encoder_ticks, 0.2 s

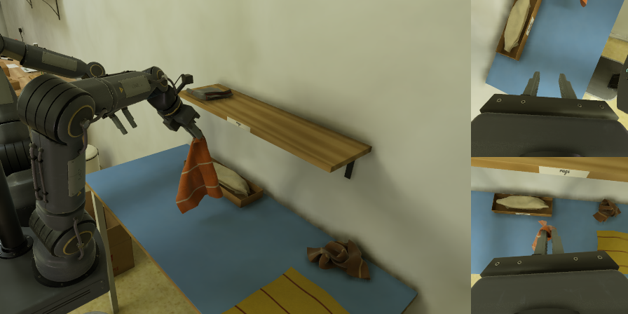R joints -10 2 19 106 -44 52 34, 470 -148 347, 63 0 -78, 13 -99 11, 9. L joints 79 7 76 111 1 49 -82, 426 217 241, 31 -43 -85, -93 -31 -19, 39. Torso joints 523. Base. Camera -74 -911 784, 60 64 -48, 75 -66 6
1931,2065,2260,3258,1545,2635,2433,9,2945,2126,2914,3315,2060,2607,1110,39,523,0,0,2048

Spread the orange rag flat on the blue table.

1886,2069,2298,3215,1511,2694,2465,5,2945,2126,2914,3315,2060,2607,1110,40,522,0,0,2048
